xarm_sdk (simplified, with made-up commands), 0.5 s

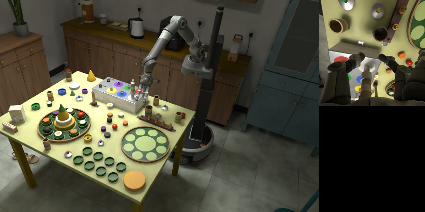R 379 531 1030, 6 5 -100, 0 100 5, 39, tips 0 -32 175, 30 124 157, 0 30 177, -30 124 157. Base. Camera -55 2080 2133, 16 -78 -60, -96 -25 8
arm.set_servo_cartesian([379.2, 530.9, 1030.4, 177.2, 3.4, 179.7])
arm.set_gripper_position(218)
arm.move_thumb(0.0, -32.4, 175.5)
arm.move_index(30.3, 124.1, 157.1)
arm.move_middle(0.0, 29.9, 177.5)
arm.move_ring(-30.3, 124.1, 157.1)
base.move(0.0, 0.0, 0.0)

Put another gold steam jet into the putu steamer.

arm.set_servo_cartesian([326.2, 608.0, 983.6, 176.8, 1.0, 158.6])
arm.move_thumb(0.0, -32.4, 175.4)
arm.move_index(30.3, 124.2, 156.9)
arm.move_middle(0.0, 29.7, 177.4)
arm.move_ring(-30.3, 124.2, 156.9)
